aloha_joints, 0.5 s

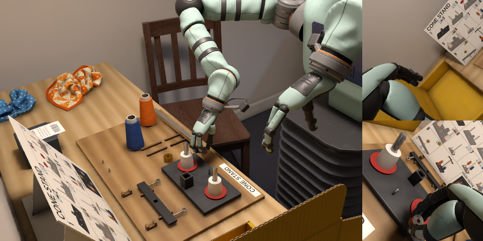R joints 94 55 -104 123 55 -69 117, 459 -107 72, 0 0 -100, 97 23 0, 14, tips 12 25 105, 20 51 105, 5 52 105. L joints 89 84 -51 113 113 -101 83, 500 269 359, 0 0 -100, -100 0 0, 81, tips 13 10 103, 18 -89 104, 3 -90 105. Torso joints 239. Base. Camera 892 671 747, -36 -76 -54, -88 46 -6
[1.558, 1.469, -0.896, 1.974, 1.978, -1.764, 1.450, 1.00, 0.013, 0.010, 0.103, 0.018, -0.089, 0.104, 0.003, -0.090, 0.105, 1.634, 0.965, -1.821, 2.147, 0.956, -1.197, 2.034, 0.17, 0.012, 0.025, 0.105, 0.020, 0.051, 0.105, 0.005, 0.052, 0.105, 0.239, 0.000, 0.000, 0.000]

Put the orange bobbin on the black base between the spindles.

[1.561, 1.471, -0.895, 1.976, 1.980, -1.765, 1.451, 1.00, 0.013, 0.010, 0.103, 0.018, -0.089, 0.104, 0.003, -0.090, 0.105, 1.651, 0.767, -1.771, 1.972, 1.041, -1.221, 2.027, 0.01, 0.013, 0.034, 0.103, 0.019, 0.046, 0.104, 0.005, 0.049, 0.104, 0.239, 0.000, 0.000, 0.000]
